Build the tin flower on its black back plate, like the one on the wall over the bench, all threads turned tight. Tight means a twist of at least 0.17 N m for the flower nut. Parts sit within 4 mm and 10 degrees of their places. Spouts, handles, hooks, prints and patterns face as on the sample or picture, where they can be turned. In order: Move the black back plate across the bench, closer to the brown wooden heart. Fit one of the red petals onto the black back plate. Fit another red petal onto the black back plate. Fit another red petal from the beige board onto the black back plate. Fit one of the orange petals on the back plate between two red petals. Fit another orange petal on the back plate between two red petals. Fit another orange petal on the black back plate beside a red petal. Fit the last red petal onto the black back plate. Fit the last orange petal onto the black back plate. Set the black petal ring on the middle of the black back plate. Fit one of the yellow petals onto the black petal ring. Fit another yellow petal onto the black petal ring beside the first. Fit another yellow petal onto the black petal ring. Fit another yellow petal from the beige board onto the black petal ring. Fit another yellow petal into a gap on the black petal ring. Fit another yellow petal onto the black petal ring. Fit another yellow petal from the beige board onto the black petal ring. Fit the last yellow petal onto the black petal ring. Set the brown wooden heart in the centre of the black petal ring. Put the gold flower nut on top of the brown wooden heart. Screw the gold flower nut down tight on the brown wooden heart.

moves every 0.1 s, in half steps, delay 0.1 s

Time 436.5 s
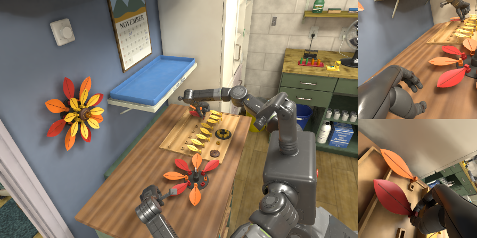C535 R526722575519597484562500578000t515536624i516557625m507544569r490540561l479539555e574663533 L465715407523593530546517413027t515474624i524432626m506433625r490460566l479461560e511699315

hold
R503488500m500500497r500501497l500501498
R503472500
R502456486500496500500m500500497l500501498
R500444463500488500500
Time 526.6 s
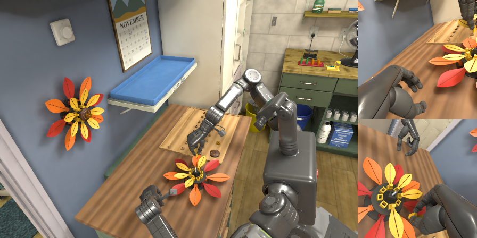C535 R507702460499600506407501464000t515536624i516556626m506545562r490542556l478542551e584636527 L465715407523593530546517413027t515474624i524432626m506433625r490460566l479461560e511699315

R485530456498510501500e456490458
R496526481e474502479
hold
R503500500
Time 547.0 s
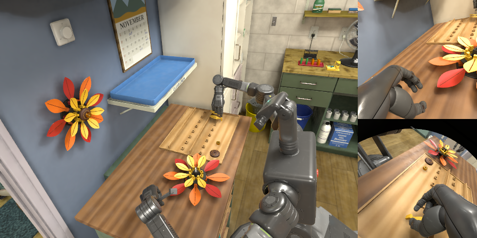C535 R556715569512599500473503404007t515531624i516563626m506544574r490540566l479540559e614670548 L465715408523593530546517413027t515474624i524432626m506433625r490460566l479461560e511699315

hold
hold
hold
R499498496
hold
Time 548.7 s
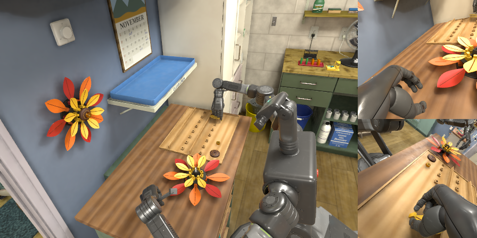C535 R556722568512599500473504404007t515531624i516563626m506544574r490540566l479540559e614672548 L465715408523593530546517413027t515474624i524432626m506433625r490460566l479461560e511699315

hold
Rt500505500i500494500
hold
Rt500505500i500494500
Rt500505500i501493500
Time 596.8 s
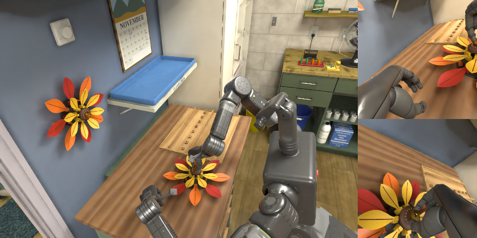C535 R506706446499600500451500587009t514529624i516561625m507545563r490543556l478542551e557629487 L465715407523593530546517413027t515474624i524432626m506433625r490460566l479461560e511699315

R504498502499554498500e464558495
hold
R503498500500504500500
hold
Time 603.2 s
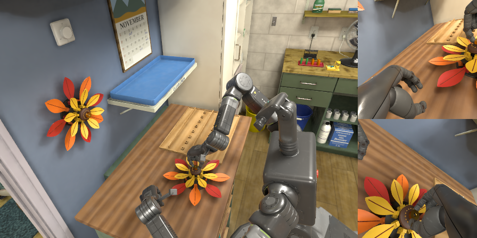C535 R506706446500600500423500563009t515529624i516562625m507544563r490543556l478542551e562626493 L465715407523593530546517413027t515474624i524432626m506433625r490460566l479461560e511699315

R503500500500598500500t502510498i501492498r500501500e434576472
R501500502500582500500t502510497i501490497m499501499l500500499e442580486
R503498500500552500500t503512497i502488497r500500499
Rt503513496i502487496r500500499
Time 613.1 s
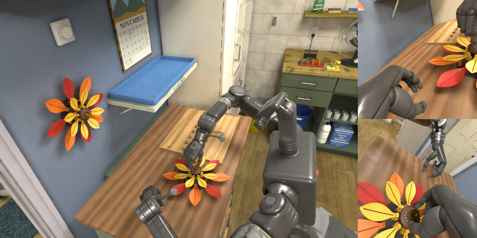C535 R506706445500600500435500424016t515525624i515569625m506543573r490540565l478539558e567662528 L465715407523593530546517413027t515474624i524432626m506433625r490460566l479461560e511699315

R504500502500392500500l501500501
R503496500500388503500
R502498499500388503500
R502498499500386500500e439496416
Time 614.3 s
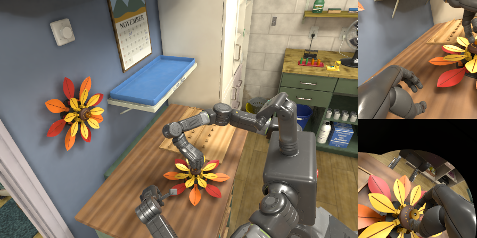C535 R506706446500600499587499451010t515529624i515565626m506543574r490540566l479539560e544668499 L465715407523593530546517413027t515474624i524432626m506433625r490460566l479461560e511699315

Rt501513497i502488496m501500497r500500497l500500497
Rt501514497i502486496l501500497
Rm500500497r500500497
Rt500510497i501489497m500500497r500500497l501501497
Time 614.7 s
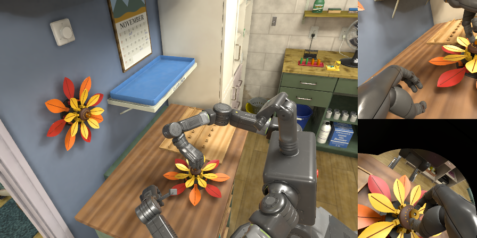C535 R506706445500600499587499451008t515531624i516564625m507543571r490540564l479539557e544668498 L465715407523593530546517413027t515474624i524432626m506433625r490460566l479461560e511699315

Rt500505498i501493498m500500497
Rt500504499i501494499m500500497r500500497l500500498
Rm500500497r500500497l500501498
R501498502501506502500r500501498
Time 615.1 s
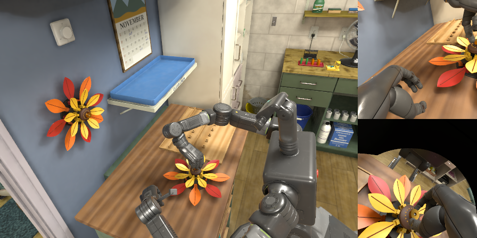C535 R506706445500600499587499451008t515530624i515564625m507543568r490540560l479540554e544668498 L465715407523593530546517413027t515474624i524432626m506433625r490460566l479461560e511699315

R501498502501532502500m500501498l500501499
R504498502501562502500e523500550
R504500502500588500500t500505499r499501499
R504498502500598500500t502507498i501492497e549492578
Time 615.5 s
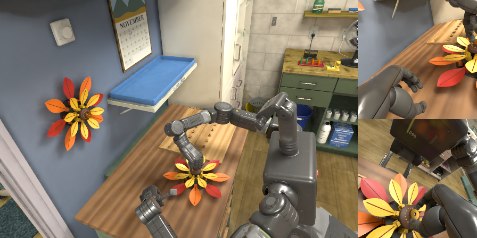C535 R506706445500600500574501433008t514530624i516564626m507544565r490541559l479541553e547668504 L465715407523593530546517413027t515474624i524432626m506433625r490460566l479461560e511699315

R501498502498578501500t502508498i501491497m500500499r500501498l500501499
R501498502498556501500t503510497i501490497r500501498
R503498500498540501500t503511497i502488497m500501499
R503498500498536501500t502506498i501493498m500501499l500500499e520490523
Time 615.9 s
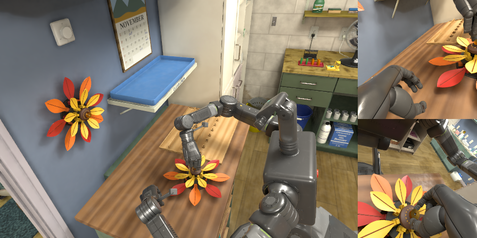C535 R506706445500600501528501404008t514531624i516563625m507544564r490542557l478542552e555667516 L465715407523593530546517413027t515474624i524432626m506433625r490460566l479461560e511699315

R503498500500536500500t501504499i500495499
R504498502500542500500t502504499m500499501r500500501l500500501
R501498502500564500500e537468530
R501498502498588501500t502505499
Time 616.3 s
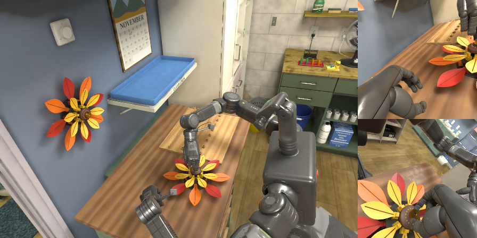C535 R506706445500600501500501400009t514530624i515563625m507545563r490542556l478542551e560664521 L465715407523593530546517413027t515474624i524432626m506433625r490460566l479461560e511699315

R504496502498592501500t502507498i501494498e552418519
R504498502498586501500t501508498i501492498r500500499
R503498500500582500500t501509498i501490497m500501499l501500499
R503496500500580500500r500501499
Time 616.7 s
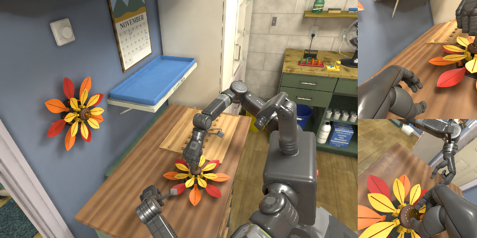C535 R506706446500600501442500418008t515531623i515564625m507544564r490542557l478542552e569650525 L465715407523593530546517413027t515474624i524432626m506433625r490460566l479461560e511699315

R503496500498578501500t501505499i501494498l500500499e516412451
R503498500498578501500t501504499i501495499m500500501
R503498500500582500500r500499501l500500501e486462451
R502498499500588500500t502505499e468484451
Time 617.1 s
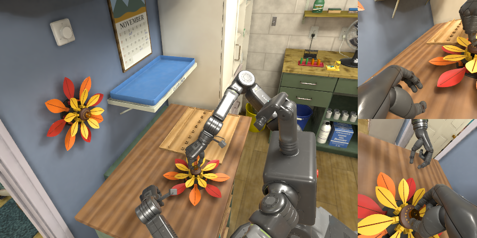C535 R507706446500600500408500461009t515531624i515564625m507545563r490543556l478542551e573632516 L465715407523593530546517413027t515474624i524432626m506433625r490460566l479461560e511699315

R500498500498596501500t502507499i501492498
R502496499498606501500t502508498i501491498r500501499e462464406
R502498499500610500500t502511497i501491497m500500499l500500499
R503498500500610500500t502512496i501490497e462480393
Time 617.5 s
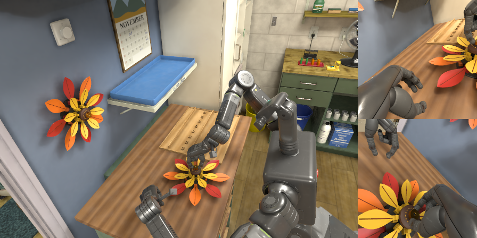C535 R506706446500600500404500528009t515530624i516563625m507545564r490542557l478542552e566627503 L465715407523593530546517413027t515474624i524432626m506433625r490460566l479461560e511699315

R501498502500612500500t503514496i502489496e453510410
R500498500500612500500e435554446
R502498499500600500500e430580473
R503498500499586498500e439584486
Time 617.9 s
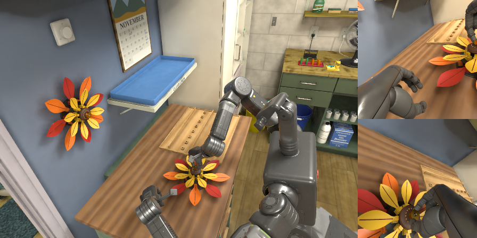C535 R506706445499600500451499587008t514530624i516562625m507545563r490543556l478542551e557629486 L465715407523593530546517413027t515474624i524432626m506433625r490460566l479461560e511699315

R503498500499556498500
Re484526495
R503496500500506500500
hold
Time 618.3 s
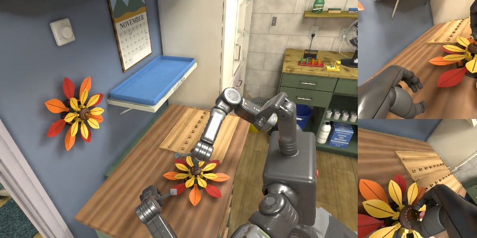C535 R506706445499600501491499600008t513531624i516562625m507545563r490543556l478542551e549640485 L465715407523593530546517413027t515474624i524432626m506433625r490460566l479461560e511699315

R501498502t506513496i501489497
R501498502499498498500t503508498i500493498
R501498502498492497500t500501500i500499500e497510510
R501498502498472497500t499499500i500501500e496520525
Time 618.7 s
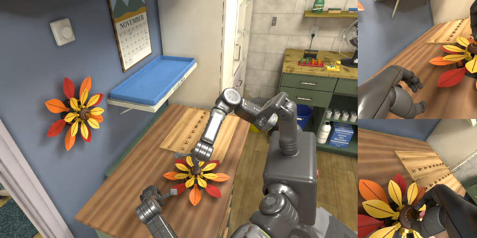C535 R506706445499600501491499600008t514530624i515563625m507545563r490543556l478542551e549640485 L465715407523593530546517413027t515474624i524432626m506433625r490460566l479461560e511699315

R501498502499434498500t500499500i501501500
R501498502497402500500t500498500i501502500e527492562
R504498502498388501500t500498500i501503500
R506498501498386501500i500502500
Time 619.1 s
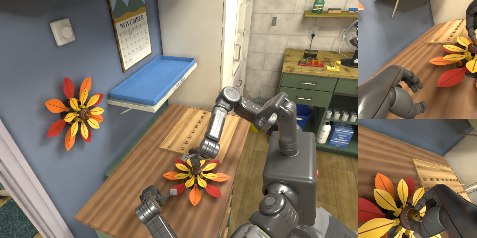C535 R506706445501600500451501587012t514528624i516565625m507545563r490543556l478542551e551641493 L465716407523592530546517413027t515474624i524432626m506433625r490460566l479461560e511699315

R504498499498388501500
R503498500500390500500t500498500i499501500m500499504r500500503l500500502
R503498500500386500500t501498500i499502500m500500506r500498506l500499503
R503498500497390500500m500500506r500499503l501497504
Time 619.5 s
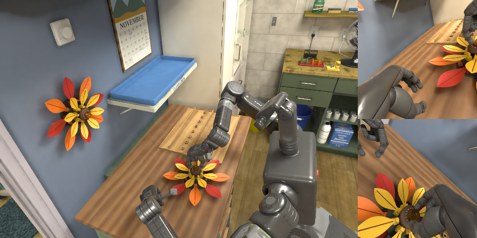C535 R506706445501600500403501525014t514526624i516567625m507544564r490543557l478542552e559645512 L465715407523593530546517413027t515474624i524432626m506433625r490460566l479461560e511699315

R504498502497398500500m499500506r500497504l501498505e537552562
R501498502497404500500m499500502r500498504l500500503
R500498500497408500500m500500502r500499504l500501503
R500498500496410501500m500500502l500500502
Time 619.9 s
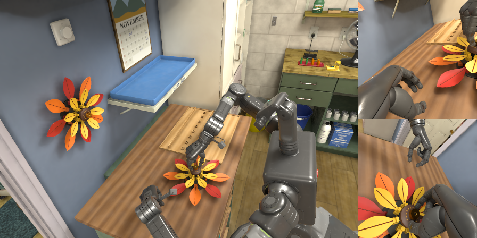C535 R507706446501600501412502452017t515525624i515569625m506544571r490540563l478539557e567656526 L465715407523593530546517413027t515474624i524432626m506433625r490460566l479461560e511699315

R501498502498406501500m500499503r500501502e476594501
R502498503498400501500m500500502e460600480
R504500502498394501500m500500501l501500501
R503496500498390501500
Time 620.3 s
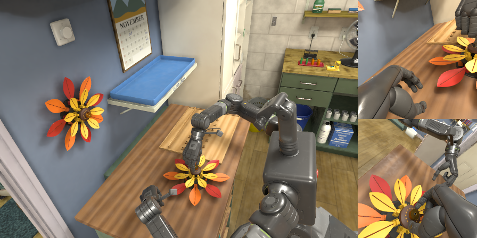C535 R506707446501600500461501408016t515525624i515569625m506543574r490541566l478539559e563673526 L465716407523593530546517413027t515474624i524432626m506433625r490460566l479461560e511699315

R502498499500388503500
R502498499498386501500e439494418
R503500500500388500500e442476413
R503498500501386502500e453450410
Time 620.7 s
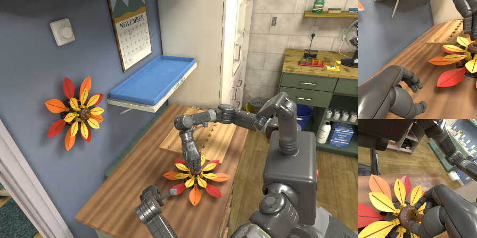C535 R506706445501600499539499408016t515525624i515569625m506544574r490541566l479539560e551678513 L465715407523593530546517413027t515474624i524432626m506433625r490460566l479461560e511699315

R503498500501404502500t501504500i500497500e465442421
R501494502501446502500i500496500
Rt500504500
Rt500504500i500496500
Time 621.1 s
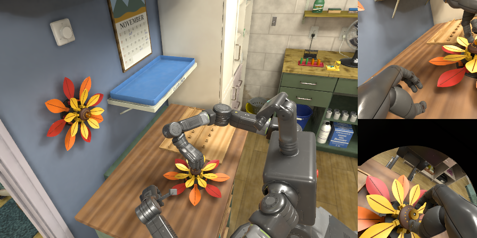C535 R506706445501600499586499449012t515528624i515567625m506544574r490541566l479539560e544669498 L465715407523593530546517413027t515474624i524432626m506433625r490460566l479461560e511699315

Rt500504500i500496500
Ri500501500
Rt500501499i500497499
Rt500506498i501492498m500500499r500500498l500500499
Rt501511496i502486496m500500497r500500497l500500497
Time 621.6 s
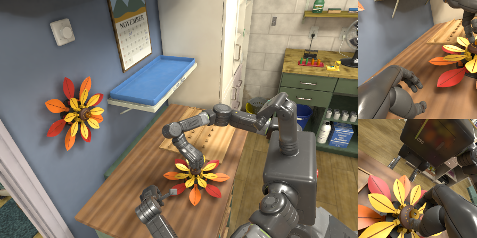C535 R506706445501600500587499450009t515531624i515565625m506544574r490541566l479539560e544669498 L465715407523593530546517413027t515474624i524432626m506433625r490460566l479461560e511699315

Rt501513497i502486496
Rm500500497r500500497l501500497
Rm500500497r499500497
Rt501512496m500500497l501500498
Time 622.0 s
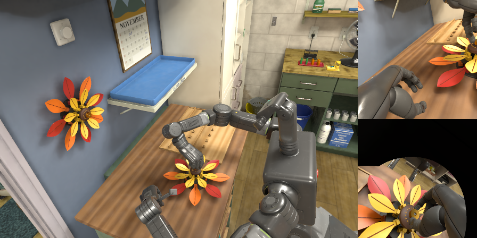C535 R506706445501600500586499450007t515532624i516564625m506544570r491541563l479540556e544669498 L465715407523593530546517413027t515474624i524432626m506433625r490460566l479461560e511699315

Rm500500497r500500497l500500498
hold
R504498502500502500500m500500497r500501497l500500498
R504498502501524502500e510496520
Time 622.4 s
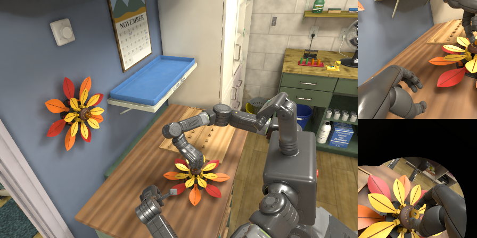C535 R506706445501600500586499450007t516532624i516564625m507544567r490540559l479540554e544669498 L465715407523593530546517413027t515474624i524432626m506433625r490460566l479461560e511699315

R504498502501554502500m500500497r500501498l500501498
R504498502500582503500e536498571
R504498502498600501500m500501498r500501498
R503498500498610501500e559488586
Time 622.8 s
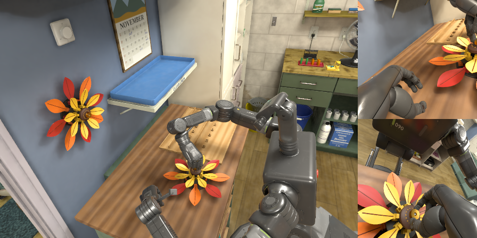C535 R506706445500600501558501418007t515531624i516563625m507544564r490542557l479541552e548668507 L465715407523593530546517413027t515474624i524432626m506433625r490460566l479461560e511699315

R503498500500610500500r499501499l500501499
R503498500500608500500e564462562
R501498502498606501500
R501498502500598503500e554422525
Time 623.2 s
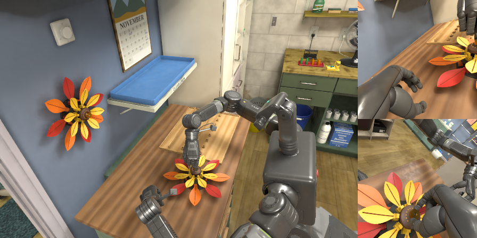C535 R506706446501600501483501401008t514531624i516563625m507545563r490542556l478541551e561664522 L465715407523593530546517413027t515474624i524432626m506433625r490460566l479461560e511699315

R503498500498588501500
R503498500498582501500e534408485
R501498502498580501500
R503498500500580500500
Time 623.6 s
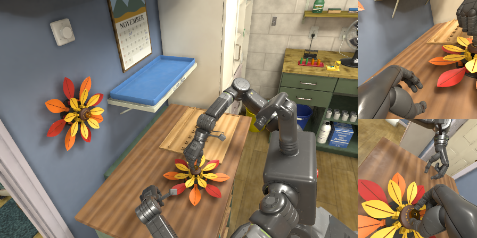C535 R506706446500600500429500430008t515531624i516563625m507545563r490542556l478542551e570647525 L465715407523593530546517413027t515474624i524432626m506433625r490460566l479461560e511699315

R503498500500582500500
R503498500500584500500e487458452
R501498502498588501500e472480453
R501498502498594501500
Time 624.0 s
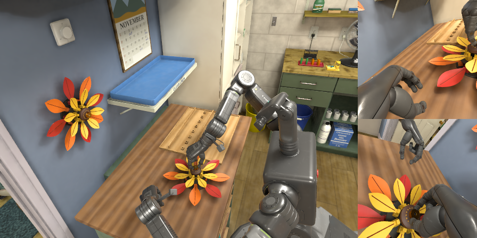C535 R507706445500600501402500482008t514531624i516563625m507545563r490542556l478542551e571632515 L465715407523593530546517413027t515474624i524432626m506433625r490460566l479461560e511699315

R501498502500604500500
R500498500500608500500e460468397
R501498502500610500500
R501498502500612500500t503514496r500501500
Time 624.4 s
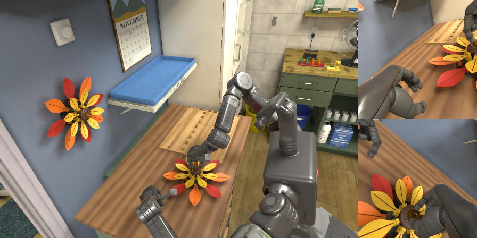C535 R506706445500600500415500552008t514531624i516562625m507545563r490542556l478542551e564627499 L465715407523593530546517413027t515474624i524432626m506433625r490460566l479461560e511699315

R503498500500610500500e444536432
R503498500500602500500e436568465
R501500502500588500500e440582487
R504498502500558500500e458562491
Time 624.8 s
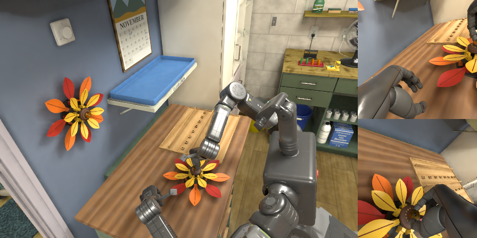C535 R506706445500600500473500596008t514531624i516562625m507545563r490543556l478542551e554632486 L465715407523593530546517413027t515474624i524432626m506433625r490460566l479461560e511699315

R503498500500526500500
hold
hold
hold
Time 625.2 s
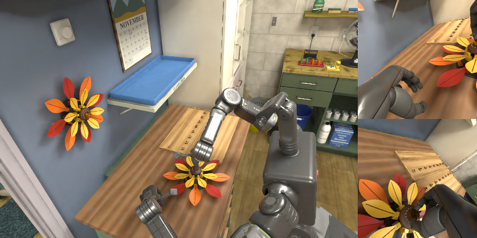C535 R507706445500600501491499600008t515531624i516563625m507545563r490543556l478542551e549640484 L465715407523593530546517413027t515474624i524432626m506433625r490460566l479461560e511699315

R501498502497492500500t503509498i501493498
R501498502497480500500t500502500i500498500e498514521
R502498503497446500500t500499500i500501500
R502500503500410500500t500499500i500501500e523496560
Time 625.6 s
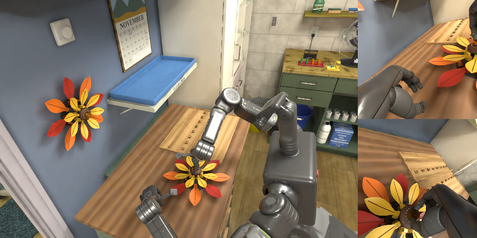C535 R506706445500600499481501598009t515530624i515564625m507545563r490543556l478542551e549641486 L465715407523593530546517413027t515474624i524432626m506433625r490460566l479461560e511699315

R504498502500392500500t499498500i500501500
R503498500500388500500t499498500i500502500
R503498500498386501500t499498500i500503500
R503498500498386501500t500498500m500499503r500498502l500499502
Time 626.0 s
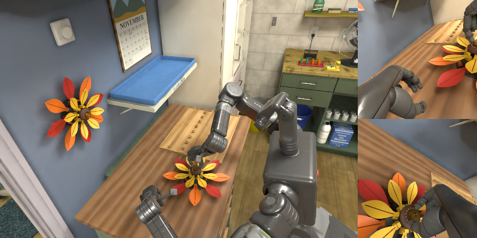C535 R506707445501600500418501557013t515527624i515566625m507545563r490543556l478542551e554641501 L465715407523593530546517413027t515474624i524432626m506433625r490460566l479461560e511699315

R503498500498388501500t500498500i500502500m500499506r500498504l500499503
R503498500498390501500m500500506r500497504l501497504e547548582
R504498502498396501500i500501500m500500506r500499506l501499505
R501496502498404501500m500500502
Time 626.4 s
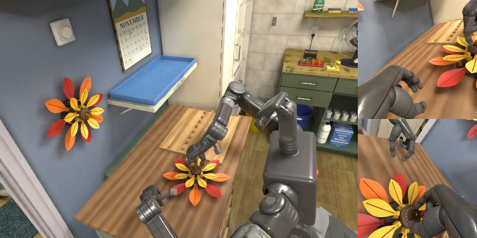C535 R507707445501600500402501481016t514525624i516568625m507544569r490540560l478539555e564650520 L465715407523593530546517413027t515474624i524432626m506433625r490460566l479461560e511699315

R501498502498410501500m500500502r500500504l500500503
R501498502498412501500m500500502
R501498502498412501500m500499503r500500502l500500502e487576510
R501498502498406501500m499500502l501500501e464602489
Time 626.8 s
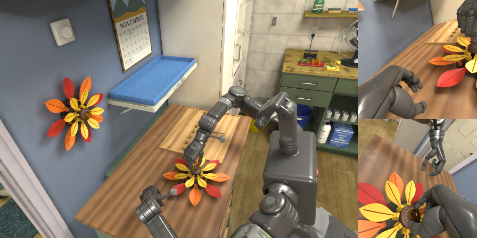C535 R507706446501600500433500426016t514525624i516569625m507544572r490540565l478539558e567660528 L465715407523593530546517413027t515474624i524432626m506433625r490460566l479461560e511699315

R501500502498398501500m499500502
R503500500498390501500
R503496500500388503500
R504498499501388502500e441504424
